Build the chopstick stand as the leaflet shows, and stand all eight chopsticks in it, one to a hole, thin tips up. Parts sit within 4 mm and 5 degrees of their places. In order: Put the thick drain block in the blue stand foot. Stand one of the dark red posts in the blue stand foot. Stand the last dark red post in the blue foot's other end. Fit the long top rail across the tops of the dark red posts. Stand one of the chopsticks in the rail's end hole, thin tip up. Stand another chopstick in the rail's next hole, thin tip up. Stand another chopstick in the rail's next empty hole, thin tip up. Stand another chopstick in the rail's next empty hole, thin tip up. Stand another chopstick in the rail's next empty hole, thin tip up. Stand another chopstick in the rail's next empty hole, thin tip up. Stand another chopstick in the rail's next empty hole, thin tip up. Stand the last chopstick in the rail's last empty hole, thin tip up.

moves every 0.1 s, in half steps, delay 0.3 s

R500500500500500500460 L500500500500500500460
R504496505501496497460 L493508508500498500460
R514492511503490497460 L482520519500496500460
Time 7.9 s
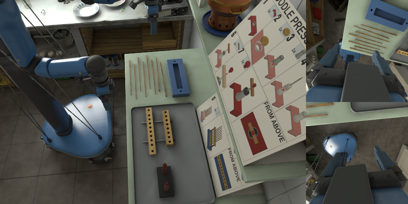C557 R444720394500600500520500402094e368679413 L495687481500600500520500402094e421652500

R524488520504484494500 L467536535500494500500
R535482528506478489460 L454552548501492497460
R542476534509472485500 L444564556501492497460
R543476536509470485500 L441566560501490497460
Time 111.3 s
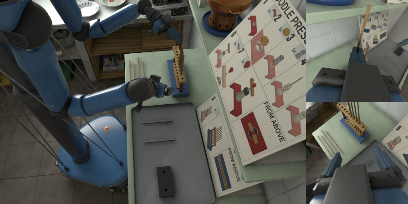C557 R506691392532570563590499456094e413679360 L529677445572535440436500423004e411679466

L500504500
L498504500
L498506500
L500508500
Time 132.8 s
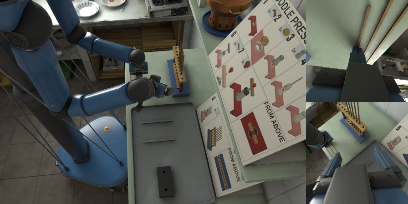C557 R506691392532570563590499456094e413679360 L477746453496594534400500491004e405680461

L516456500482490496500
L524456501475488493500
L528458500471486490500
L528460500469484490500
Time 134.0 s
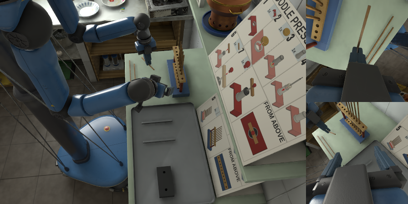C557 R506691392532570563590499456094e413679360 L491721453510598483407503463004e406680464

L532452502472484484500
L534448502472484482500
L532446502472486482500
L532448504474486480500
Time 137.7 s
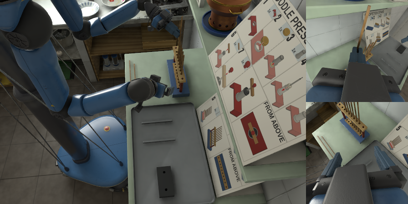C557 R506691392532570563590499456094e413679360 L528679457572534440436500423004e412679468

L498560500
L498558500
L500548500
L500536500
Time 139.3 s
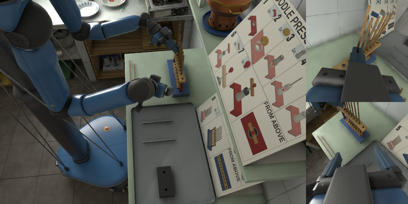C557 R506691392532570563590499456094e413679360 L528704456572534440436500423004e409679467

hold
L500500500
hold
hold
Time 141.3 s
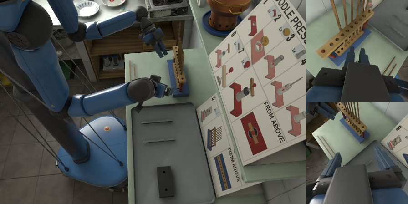C557 R506691392532570563590499456094e413679360 L510713457548569445422504437017e405680466

L463512493526516520500
L463514493528516520500
L460518495528514518500
L460520497528514514500
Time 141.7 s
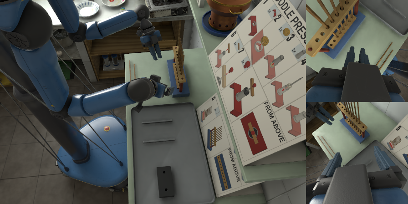C557 R506691392532570563590499456094e413679360 L502716455530585456415503448017e407680466

L460522499531516512500
L460524501531516510500
L458526500531516510500
L458526500533516510500
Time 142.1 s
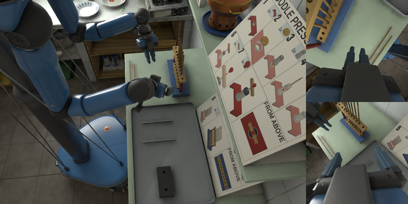C557 R506691392532570563590499456094e413679360 L493720454515595474409502459017e406680465

L460524501533516510500
L459522503531516510500
L459522503531516510500
L462522501531516510500
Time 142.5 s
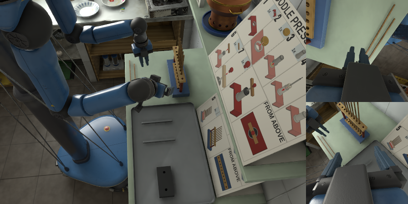C557 R506691392532570563590499456094e413679360 L484726454505600497404504471017e403680464

L464522501529514508500
L466520502527512508500
L474512501519510507500
L484508502514506504500
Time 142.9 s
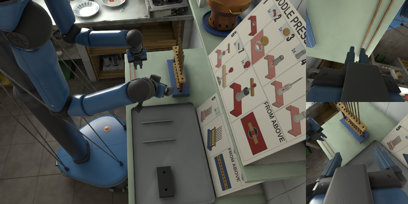C557 R506691392532570563590499456094e413679360 L475731455499598520401502484017e399680464

L492504501
hold
hold
L502508488
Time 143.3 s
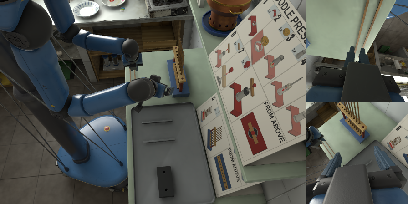C557 R506691392532570563590499456094e413679360 L470734455497594534400500490017e398680464

L504516472
L504526454
L505532444
L505534446
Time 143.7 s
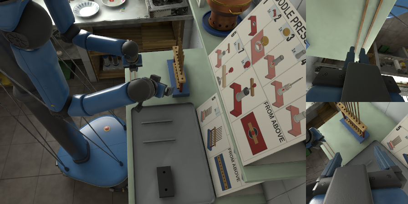C557 R506691392532570563590499456094e413679360 L470735453497594534401500490017e398680464

L504534456
L501528476
L499522492
L500512500
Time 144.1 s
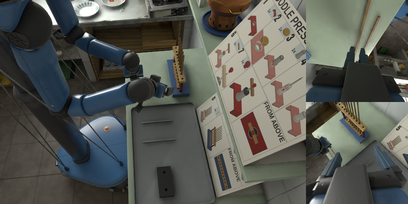C557 R506691392532570563590499455094e413679360 L471741443497594534401500490017e403680461

L500504500
L500500500
L500500500500500502483
hold
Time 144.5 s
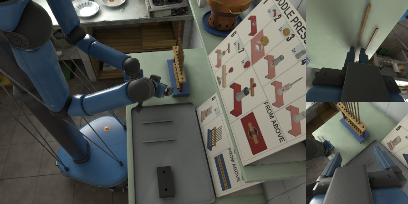C557 R506691392532570563590499456094e413679360 L471746440497594534401501490017e405680460

hold
hold
hold
hold
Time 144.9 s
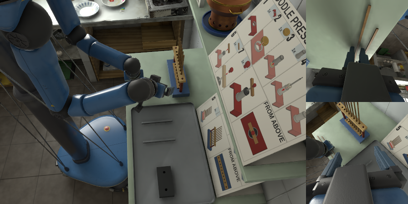C557 R506691392532570563590499456094e413679360 L471746440496594534401500490017e405680460

hold
hold
L500482500
L502466500498500498500
L509458505490496497500
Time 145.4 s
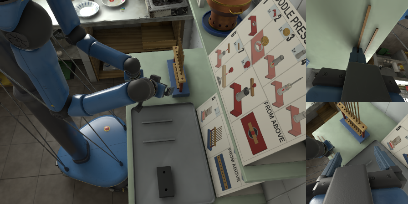C557 R506691392532570563590499456094e413679360 L471746440496594534401500490004e405680460

L519454511480490495500
L527456512473486492500
L531460512471486490500
L532462514471486490500
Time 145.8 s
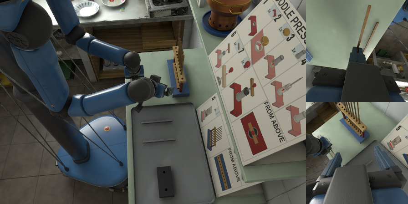C557 R506691392532570564590499456094e413679360 L473739440497596529401501488004e404680461

L532460514469484490500
L533460512469484490500
L533460512469484490500
L535458513469484490500
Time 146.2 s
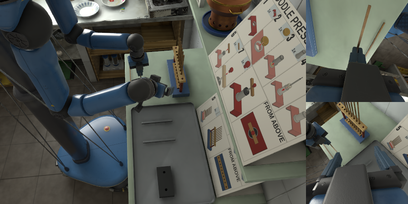C557 R506691392532570563590499456094e413679360 L479731443501600509403503478004e403680463

L534458515469486492500
L534458515469486490500
L534456515469484488500
L534452515470484486500
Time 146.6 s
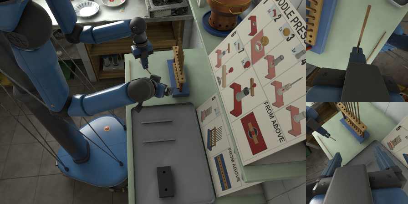C557 R506691392532570564590499456094e413679360 L487720446510598482407503463004e403680463

L536450515472484484500
L536450517472484482500
L536448517474486482500
L536446517474486480500
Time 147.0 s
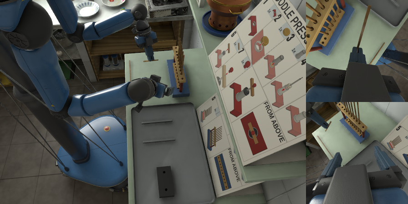C557 R506691392532570563590499456094e413679360 L494712449521591464411502454004e405680464

L538446517475484479500
L536446519475484479500
L536444519475484479500
L536444519475484479500
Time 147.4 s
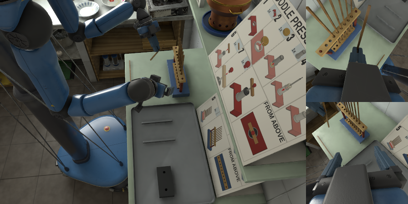C557 R506691392532570563590499456094e413679360 L502700453538578450418503443004e406680466

L536444519475484479500
L536444519475484479500
L536446519474486480500
L542454518478488483500
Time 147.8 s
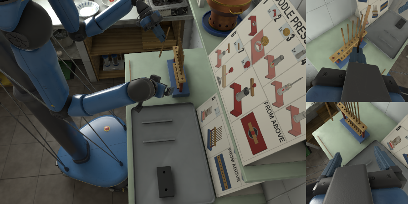C557 R506691392532570563590499456094e413679360 L511686458558557442427504432004e407680467

L547464512484490486500
L546482504491494491500
L540500499
L526510499
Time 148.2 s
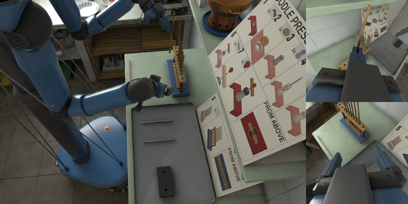C557 R506691392532570563590499456094e413679360 L520675462570538440435500424004e409679468

L508514499
L500514498
L498510498
L498504500
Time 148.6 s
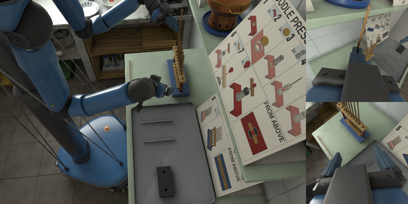C557 R506691392532570563590499455094e413679360 L528675462572534440436500423004e414679470

hold
hold
hold
L500502500
L498506500
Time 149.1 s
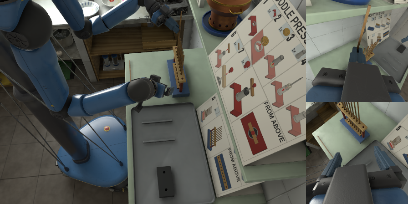C557 R506691392532570563590499456094e413679360 L528677462572534440436500423004e413679470

L498506500
L500506500
L500506500
L500506500
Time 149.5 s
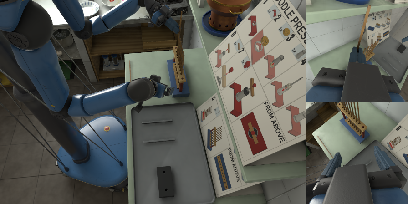C557 R506691392532570563590499456094e413679360 L528678462572534440436500423004e413679470

L500504500
hold
hold
L500516500
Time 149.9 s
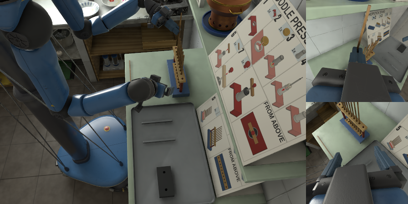C557 R506691392532570563590499456094e413679360 L528679462572534440436500423004e413679469

L500536500
L498550500
L498558500
L500560500
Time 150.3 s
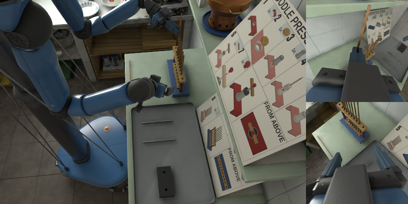C557 R506691392532570563590499456094e413679360 L528681462572534440436500423004e412679469

L500558500
L500548500
L500534500
L498522500
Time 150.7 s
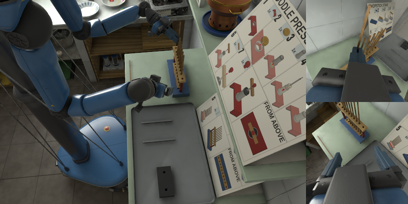C557 R506691392532570563590499456094e413679360 L528693462572534440436500423004e411679469

L498512500
L500508500
L500506500
hold
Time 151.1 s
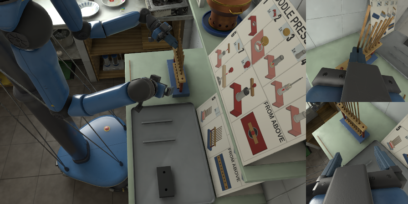C557 R506691392532570563590499456094e413679360 L528702462572534440436500423004e410679469

hold
hold
L500512500
L500526500
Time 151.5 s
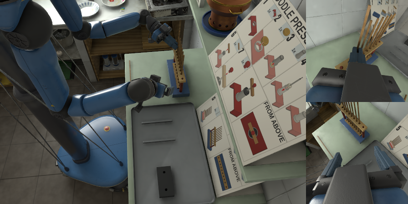C557 R506691392532570563590499456094e413679360 L528703462572534440436500423004e410679469

L500528500
L500524502500500500510
L500514502
hold
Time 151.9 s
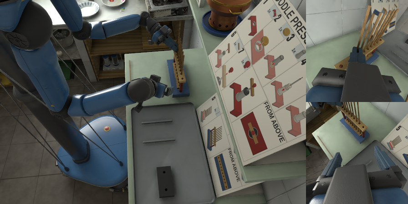C557 R506691392532570563590499456094e413679360 L527707462572534440436500423004e411679469

hold
hold
hold
hold
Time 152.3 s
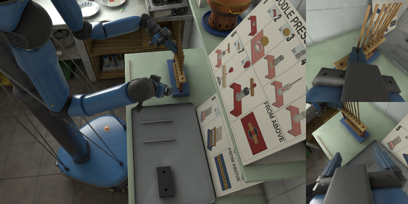C557 R506691392532570563590499456094e413679360 L527709462572534440436500423013e411679469

hold
L480498514502500502500
L461498523506502503503
L452502516513508510500
L451508504520514517500
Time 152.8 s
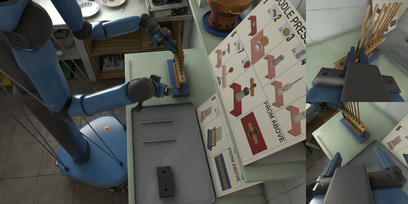C557 R506691392532570563590499456094e413679360 L527709462572534440436500423014e411679469

L454512496523514521500
L459514491525514521500
L461514487525516521500
L461512489525516521500
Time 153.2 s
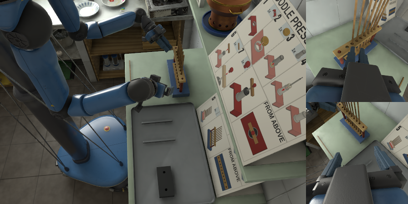C557 R506690392532570563590499456094e413679360 L516710465564548440431503428016e406680468

L461512491525516521500
L459512491525516521500
L459510491525516521500
L459512491525516521500
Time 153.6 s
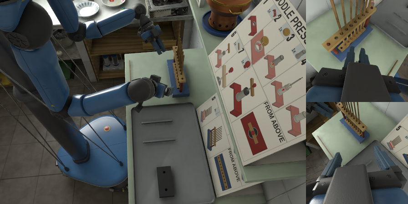C557 R506691392532570563590499456094e413679360 L509713463550566444423504436017e405680467

L459514493528516520500
L458516495528516518500
L456518496528516516500
L454520498528516514500
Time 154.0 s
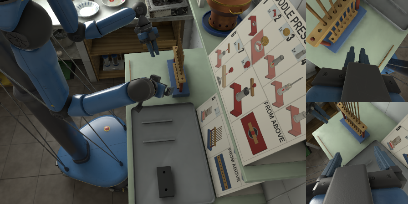C557 R506691392532570563590499456094e413679360 L500716461532583454416503446017e405680466

L454522500531516512500
L453522502533516512500
L455524502531514510500
L455524502531514510500
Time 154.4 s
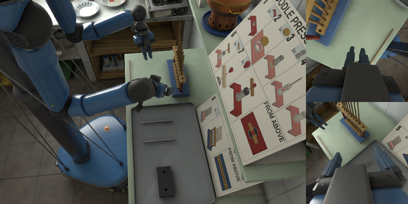C557 R506691392532570563590499456094e413679360 L490720460516594471410503457017e403680465

L455524502531516510500
L455524502531516510500
L453524502531516510500
L455522502531516510500
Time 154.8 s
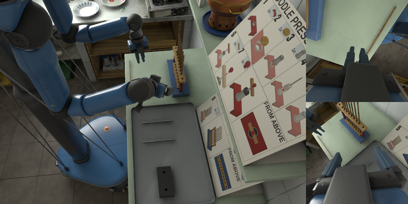C557 R506691392532570563590499456094e413679360 L478726461505600497405504471017e397680464

L457522502531514508500
L461518503527514508500
L471514502519510507500
L484508502514506504500
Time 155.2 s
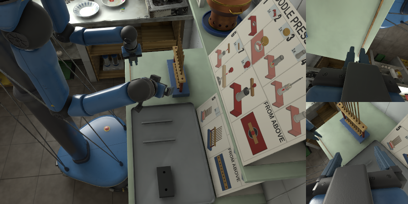C557 R506691392532570563590499456094e413679360 L469731461499598520401502483017e392680465

L492504501
hold
hold
hold
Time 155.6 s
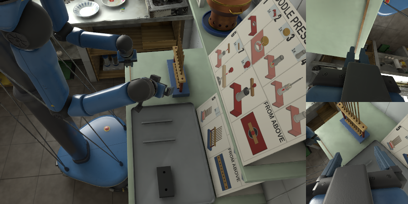C557 R506691392532570563590499456094e413679360 L463734462497594534400500490017e389680467

L500506486
L502516472
L504526456
L507532444
L505534446
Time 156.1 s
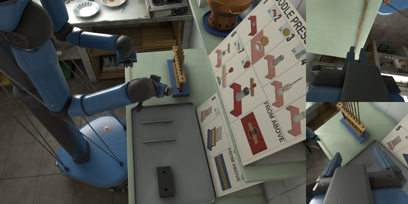C557 R506691392532570563590499456094e413679360 L463734461497594534400500490017e389680467

L504534456
L501530476
L501522492
L500512500
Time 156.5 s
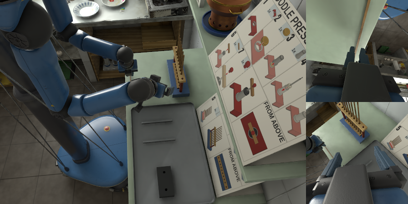C557 R506691392532570563590499455094e413679360 L464741450497594534400500490017e395680466

hold
hold
L498498500500500502483
hold
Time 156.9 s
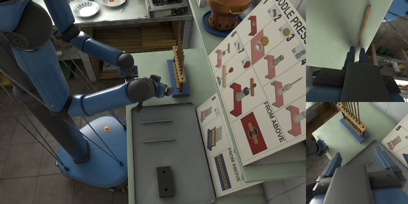C557 R506691392532570563590499456094e413679360 L464746447497594534400500490017e397680465

L500500500
hold
hold
hold
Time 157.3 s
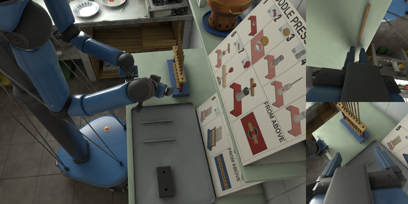C557 R506691392532570563590499456094e413679360 L464746447496594534400499490017e397680465

hold
hold
L502482500
L504466501498500498500
L512458504490496497500
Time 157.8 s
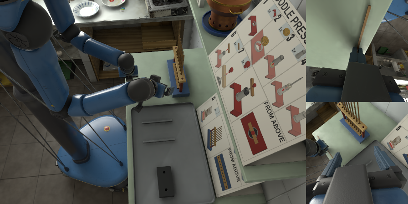C557 R506691392532570563590499456094e413679360 L464746447496594534400499490004e397680465

L521456509480490495500
L531456512473486492500
L535460513471484490500
L537462513471486490500
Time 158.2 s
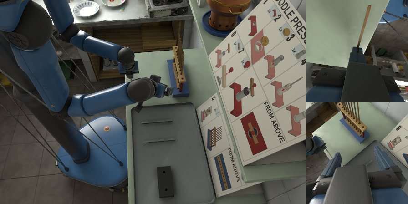C557 R506691392532570563590499456094e413679360 L466740447497595531401501489004e396680465

L539460511469486490500
L539458511469484490500
L539458513469484490500
L539460513469484490500
